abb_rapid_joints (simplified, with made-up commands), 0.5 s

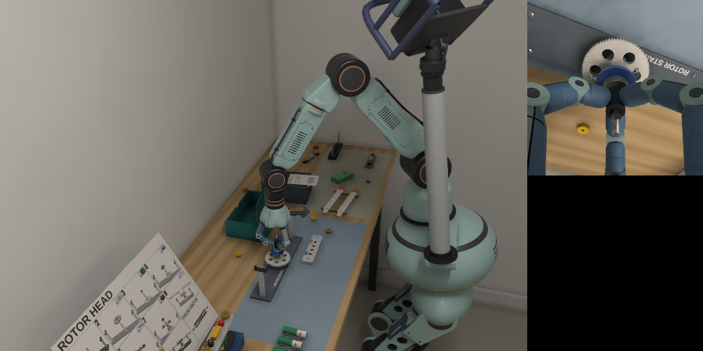R joints -28 26 114 -7 32 -47, 377 207 84, 0 0 -100, 17 99 0, 11, tips 0 -13 132, 12 6 132, -12 7 131. Torso joints 271. Base. Camera -74 1405 1040, 33 -81 -48, -94 -34 -6
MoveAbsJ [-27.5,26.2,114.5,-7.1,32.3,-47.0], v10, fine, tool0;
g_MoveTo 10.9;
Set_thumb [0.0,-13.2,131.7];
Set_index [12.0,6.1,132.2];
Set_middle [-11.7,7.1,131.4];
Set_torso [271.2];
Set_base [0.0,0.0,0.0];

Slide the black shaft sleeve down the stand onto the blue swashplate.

MoveAbsJ [-27.5,26.0,114.5,-7.1,32.4,-47.1], v10, fine, tool0;
g_MoveTo 10.0;
Set_thumb [0.0,-13.7,131.7];
Set_index [12.6,6.7,132.3];
Set_middle [-12.2,7.7,131.4];
